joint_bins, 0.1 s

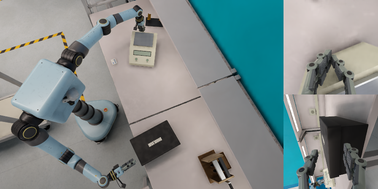R joints 26 16 74 -94 62 17, 635 -186 921, 56 80 -22, -13 -18 -98, 57. L joints 3 79 31 90 -73 26, 240 874 899, 17 7 -98, 98 -9 16, 0. Torso joints 443. Camera 649 -56 2103, -13 28 -95, 92 40 -1

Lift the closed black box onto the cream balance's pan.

129 129 131 127 128 131 141 119 132 130 138 130 129 0 120
